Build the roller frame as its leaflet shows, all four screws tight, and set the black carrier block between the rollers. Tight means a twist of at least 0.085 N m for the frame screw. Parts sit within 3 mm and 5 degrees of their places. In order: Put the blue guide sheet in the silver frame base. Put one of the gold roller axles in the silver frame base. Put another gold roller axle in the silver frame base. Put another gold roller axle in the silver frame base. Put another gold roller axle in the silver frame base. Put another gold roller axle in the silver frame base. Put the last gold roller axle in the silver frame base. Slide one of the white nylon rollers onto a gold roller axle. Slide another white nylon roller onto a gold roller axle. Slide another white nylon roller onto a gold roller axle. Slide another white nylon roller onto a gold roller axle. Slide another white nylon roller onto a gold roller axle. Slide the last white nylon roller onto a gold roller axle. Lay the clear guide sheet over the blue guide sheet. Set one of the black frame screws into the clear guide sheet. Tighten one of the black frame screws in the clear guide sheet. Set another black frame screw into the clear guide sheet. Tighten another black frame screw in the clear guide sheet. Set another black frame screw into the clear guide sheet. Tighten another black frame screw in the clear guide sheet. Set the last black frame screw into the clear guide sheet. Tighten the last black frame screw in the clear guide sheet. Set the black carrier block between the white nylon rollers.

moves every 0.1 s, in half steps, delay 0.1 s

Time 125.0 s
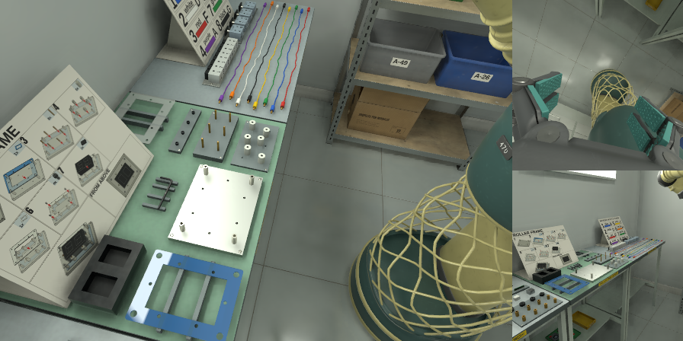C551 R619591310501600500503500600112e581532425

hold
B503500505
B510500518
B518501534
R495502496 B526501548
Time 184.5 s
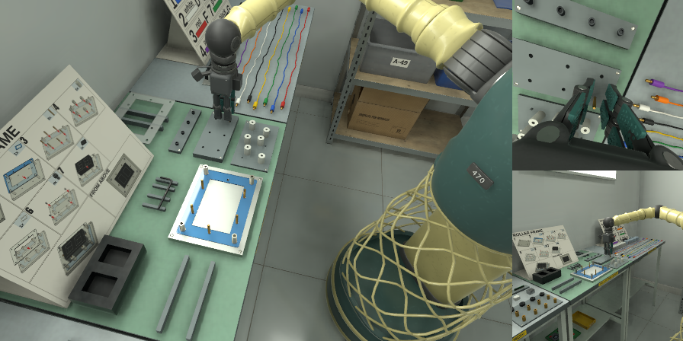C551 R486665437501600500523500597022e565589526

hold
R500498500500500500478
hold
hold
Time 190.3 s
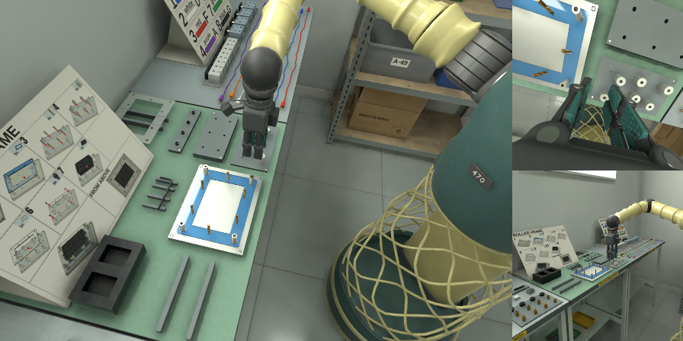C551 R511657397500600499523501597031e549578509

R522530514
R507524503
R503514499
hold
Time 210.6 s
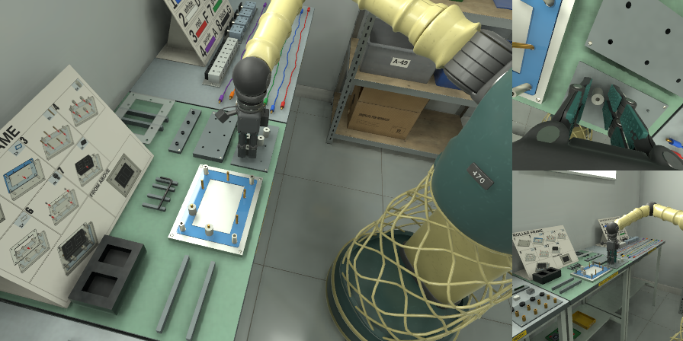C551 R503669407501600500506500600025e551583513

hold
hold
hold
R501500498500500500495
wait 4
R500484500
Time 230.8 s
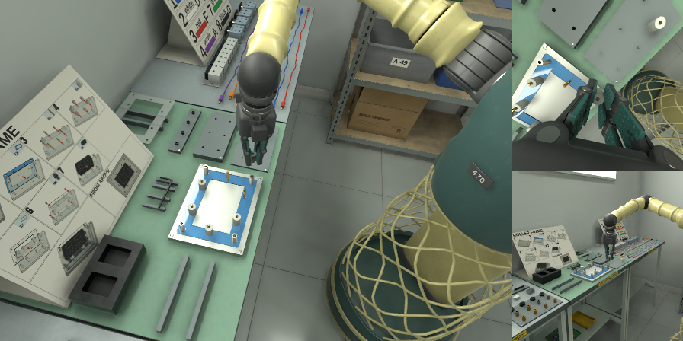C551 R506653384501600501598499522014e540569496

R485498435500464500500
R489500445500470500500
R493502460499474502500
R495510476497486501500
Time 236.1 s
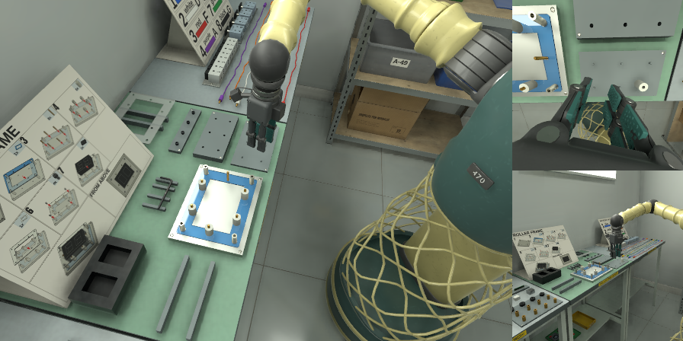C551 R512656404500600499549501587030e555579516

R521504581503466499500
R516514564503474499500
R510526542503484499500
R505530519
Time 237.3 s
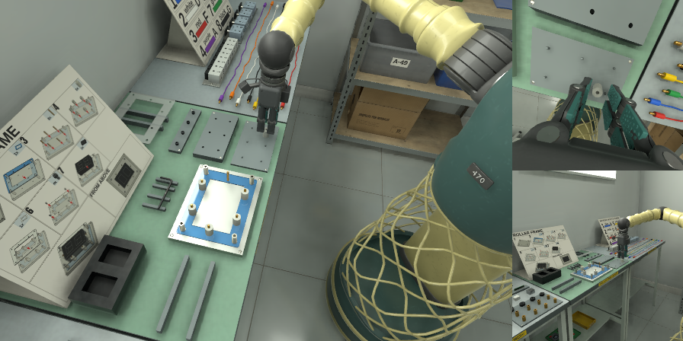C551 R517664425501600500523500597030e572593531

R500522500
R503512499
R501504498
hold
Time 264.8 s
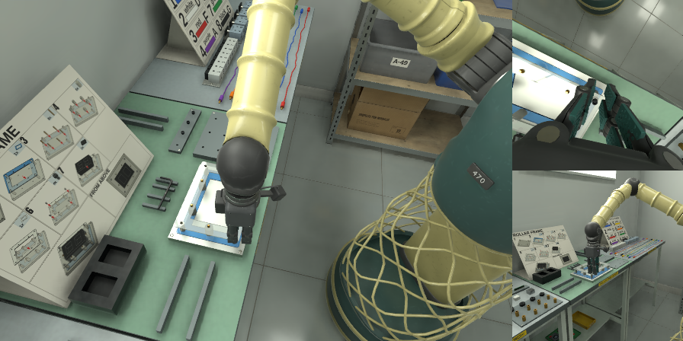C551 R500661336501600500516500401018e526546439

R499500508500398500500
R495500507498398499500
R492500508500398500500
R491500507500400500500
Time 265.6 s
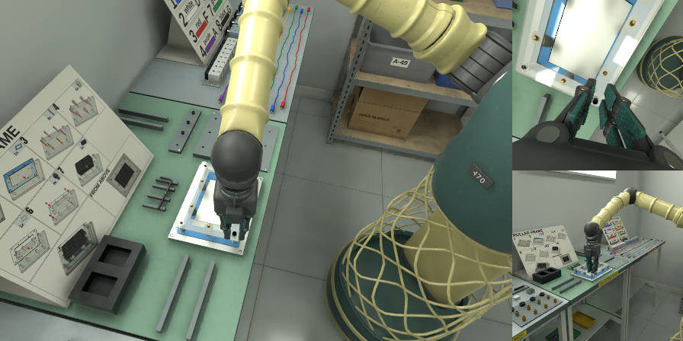C551 R496661338501600500599499514018e521560448

R491500496500402500500
R493500495500402500500
R495500491500400500500
R495500491500400500500
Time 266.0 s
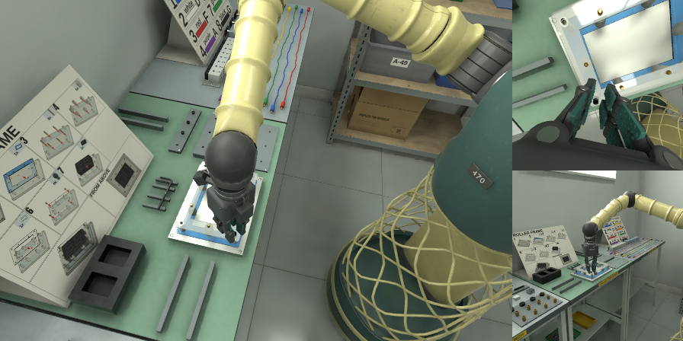C551 R495661337501600500562499578018e520565448

R494500489500400500500
R496500489500398500500
R500500489498398499500
R503500488498398499500e493526501
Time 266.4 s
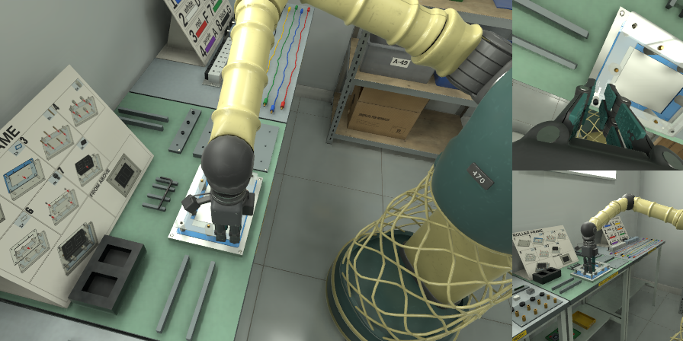C551 R494661335501600500499500600018e519568448

R504500491499404502500e494522499
R505500493499422502500e496514498
R504498495500446500482e498508499
R503500497500476500500
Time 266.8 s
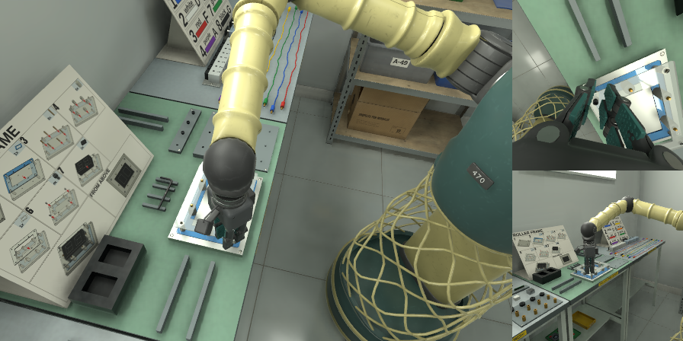C551 R495661333501600500438501579018e517573448

R501500498
R501500498500500500500
R500500500500512500500
R499500502500538500500
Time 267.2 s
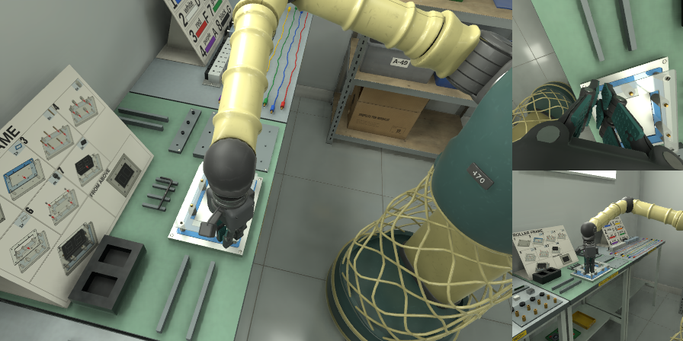C551 R495661333501600500434501575008e517573448

R498500506500564500500
R499500508500584500500
R499500508500598500500
R500500509503602499500
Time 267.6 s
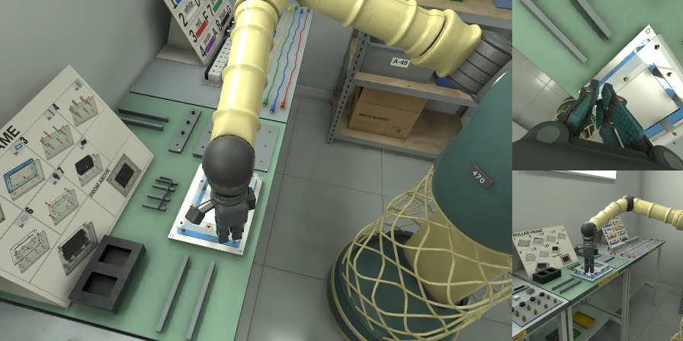C551 R494661335501600499492501600008e518570449

R503502508503602499500
R506502507500602500500
R508502508500602500500e506484502
R508502506500600500500e504486500
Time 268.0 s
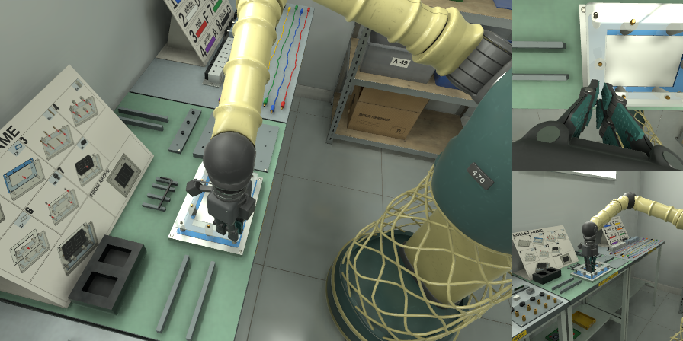C551 R494661337501600500565500576008e520565449

R509502504501598498500
R510502502501596498500
R511502500500598500500
R512502498502598501500
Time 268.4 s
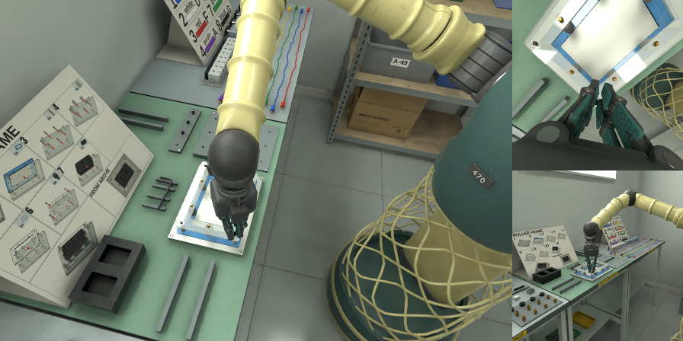C551 R496661338501600500598499520008e521562449

R511502496501596498500
R511502494501596498500
R509502493500600500500
R508502491500600500500
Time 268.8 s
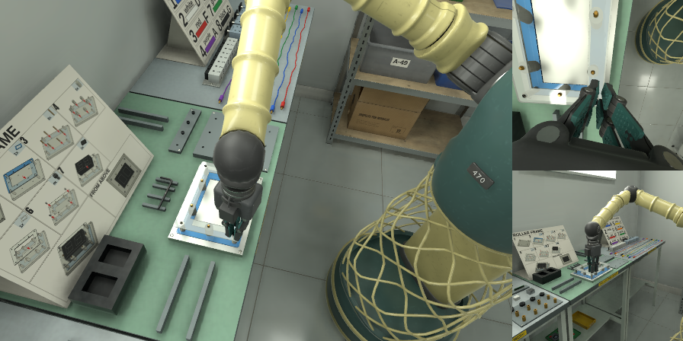C551 R499661338500600500580499439008e523553445

R507502490500602500500
R506502487500602500500
R503502488501602498500
R501502487500604500500
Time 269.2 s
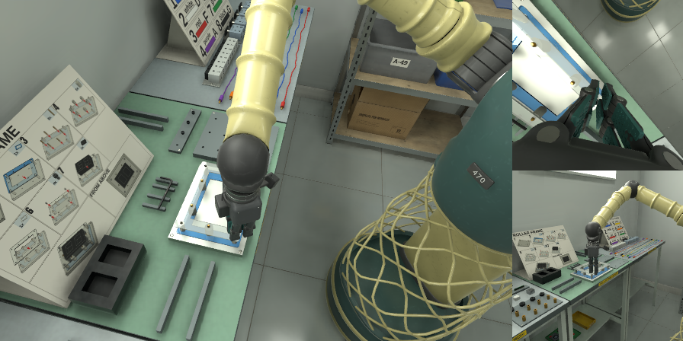C551 R500661336501600500513500401008e526546439

R499504487500606500500
R497504488500608500500
R496504489500608500500
R493504491502610501500
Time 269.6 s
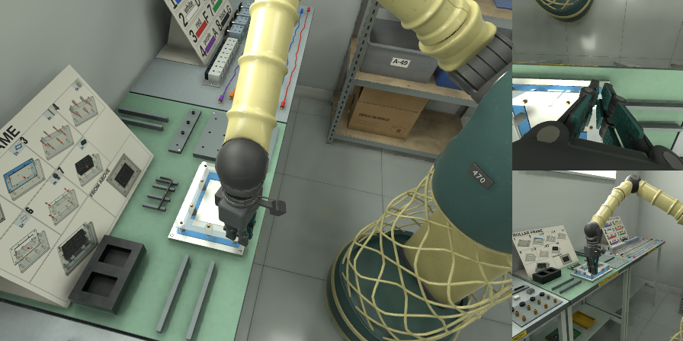C551 R499661333501600499436500423008e529538430

R492504492503604499500
R493504495500584500500
R497504497500558500500
R498504499500528500500
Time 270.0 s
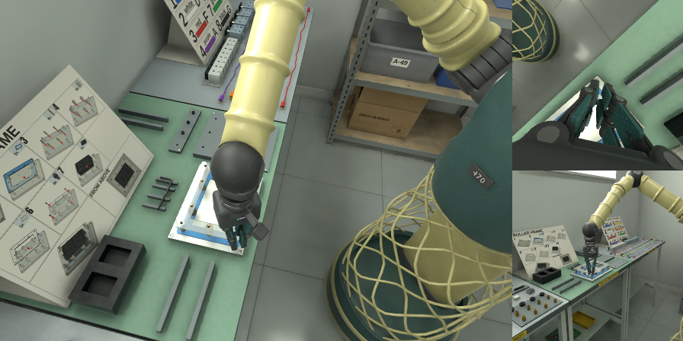C551 R497661332501600500404501473008e532532424

hold
hold
R500500500500500500500
hold
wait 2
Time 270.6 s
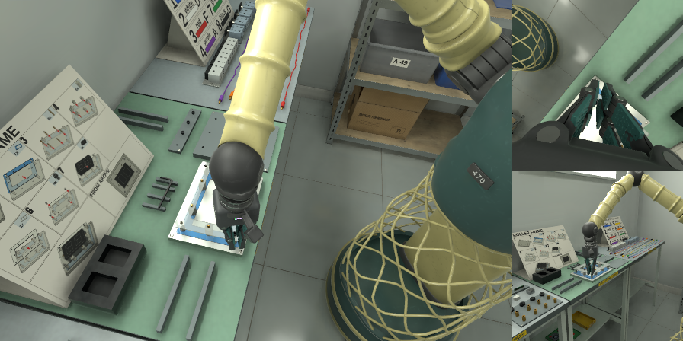C551 R497661332501600500402501481008e533531422

R500500500500500500514
R500500500500500500510
hold
hold
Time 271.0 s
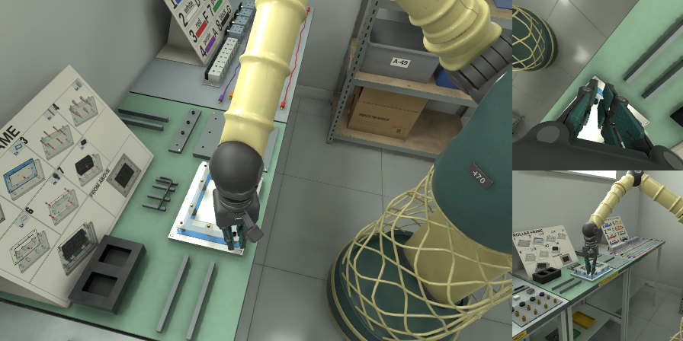C551 R497661332501600500402501481018e533531422

hold
R503500499500482500500
R506500501500456500500
R507500503500428500500
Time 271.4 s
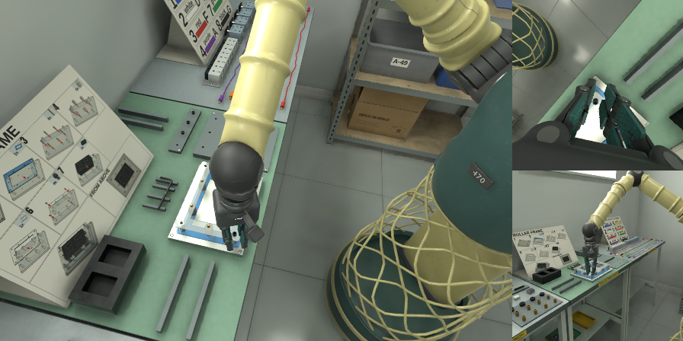C551 R497661332501600500403501475018e533531423

R509500504500404500500
R508500506500392500500
R508500508500392500500
R505500509498394499500
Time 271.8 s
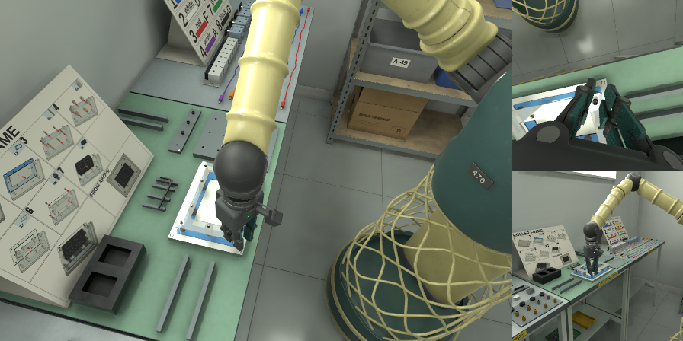C551 R499661333501600500440501420018e529538431

R502500512498392499500
R500500511500394500500
R498500510500396500500
R499500508500398500500
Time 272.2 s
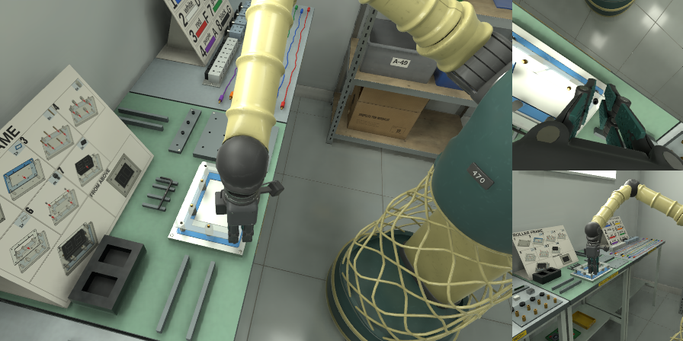C551 R499661336501600500528500404018e525549441

R495500507498398499500
R492502508498398499500
R491500505500400500500
R492500503500402500500
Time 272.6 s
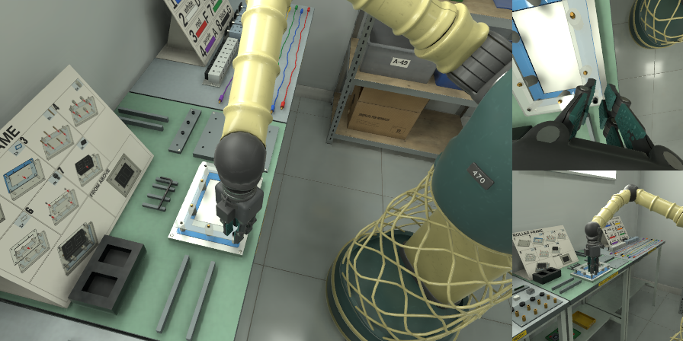C551 R498661338501600500583499444018e523555445

R491500500500402500500
R491500500500404500500
R490500498500404500500
R491500496500402500500
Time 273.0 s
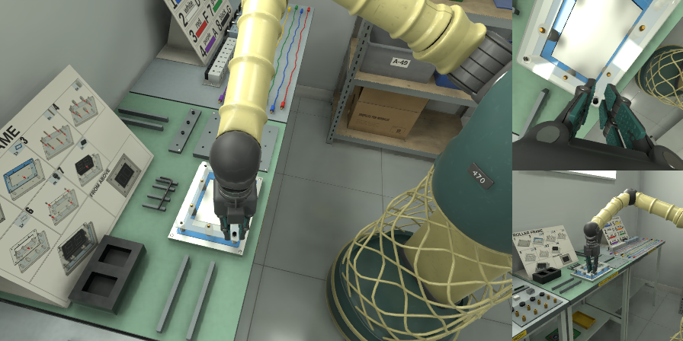C551 R496661338501600500597499524018e521562448

R492500492498402499500
R494500493500400500500
R495500491499398502500
R496500489499398502500
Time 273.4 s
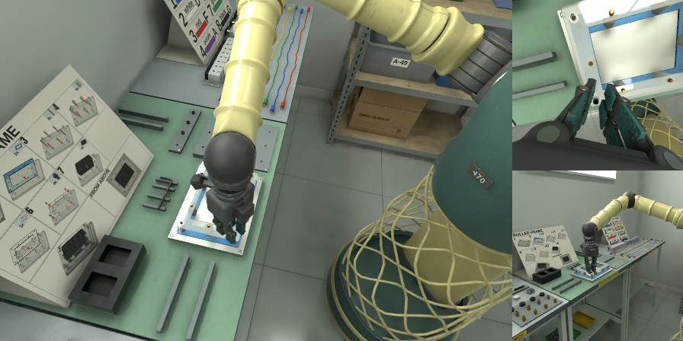C551 R495661337501600500561499579018e520566448

R498500490500400500500
R500500489500398500500e492526499
R503500488500398500500
R504502491500408500500
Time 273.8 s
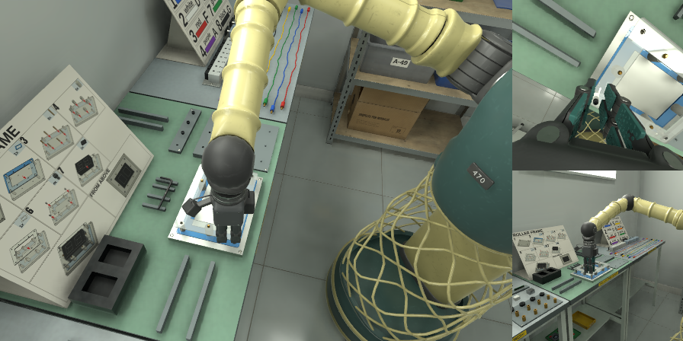C551 R494661334501600500477500597018e518572448

R506500492500424500500
R504500495500448500482
R501500498500476500500
hold
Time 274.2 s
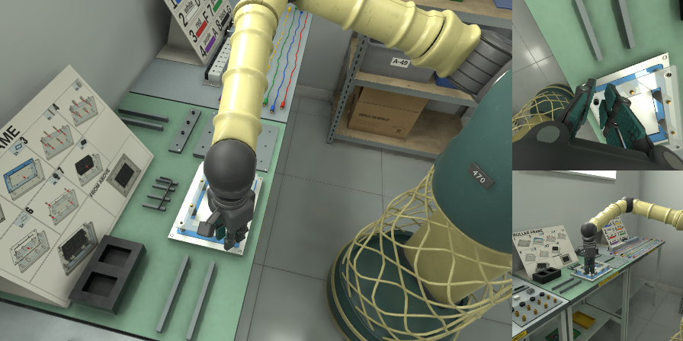C551 R495661333501600500435501576018e517573447

hold
hold
hold
R500498500500516500500
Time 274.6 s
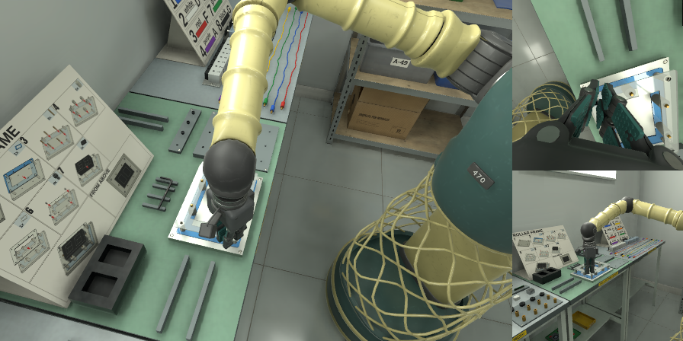C551 R495661333501600500433500574008e517573447

R499498502500540500500
R498498506500566500500
R499498508500586500500
R500498509500598500500
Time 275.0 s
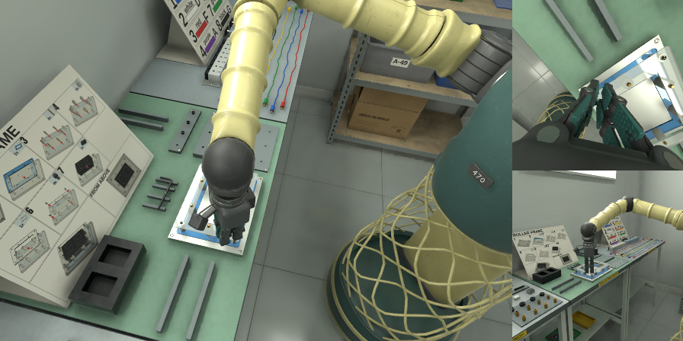C551 R494661335501600500475501597008e518571448

R502498510502602501500e505488504
R503498508502602501500e506486502
R506498507501600498500
R508498508500600500500
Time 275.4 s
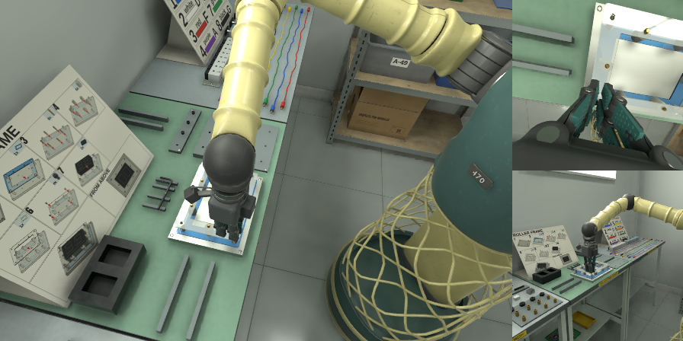C551 R494661337501600500550500587008e519567449

R508498506500600500500
R509498504501600498500
R511498500501598498500
R512498498500596500500
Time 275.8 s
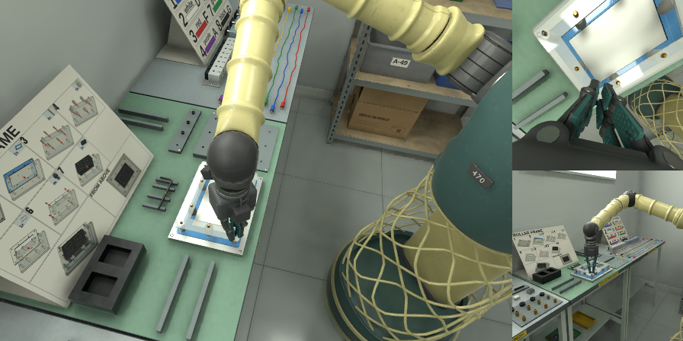C551 R496661338501600500593499536008e521563449

R512498498500598500500
R511498496500598500500
R509498493500598500500
R510498491500598500500
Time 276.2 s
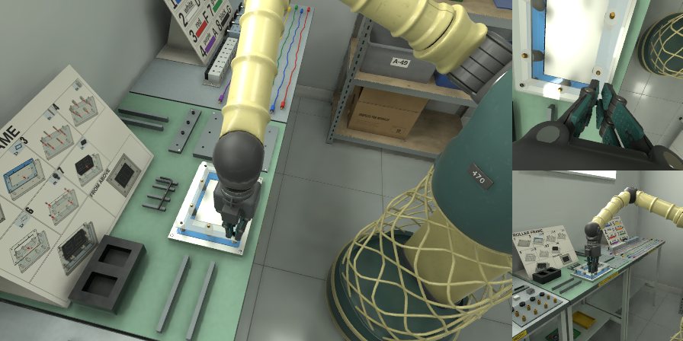C551 R498661338501600500589500454008e523555446

R508498491500600500500
R507498490500602500500
R506498487500602500500
R503500488500602500500
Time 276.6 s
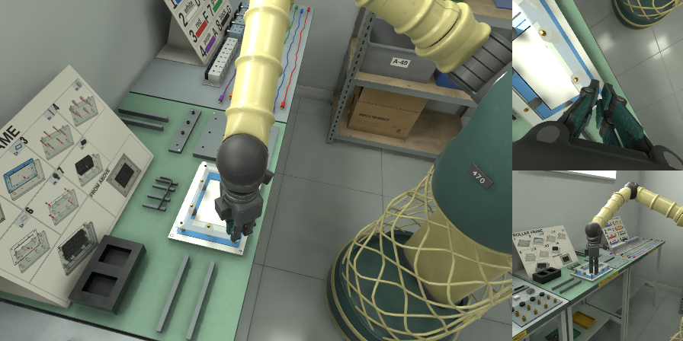C551 R500661337501600500540500408008e524550442

R501500487500602500500e509472474
R498500488500602500500
R497500488500604500500
R494500489502606501500
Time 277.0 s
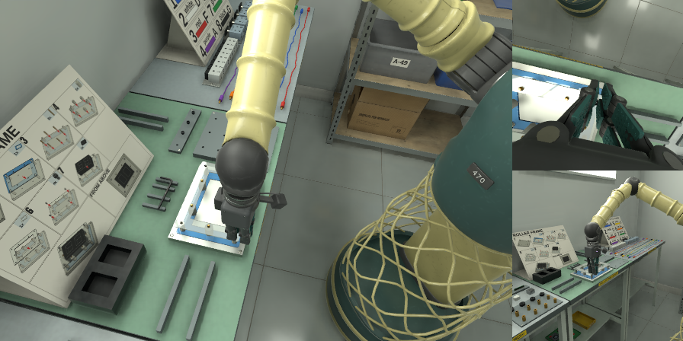C551 R499661334501600500454500411008e527541433

R493500491502610501500
R492500492502604501500
R493500495501584503500
R494500498501558503500
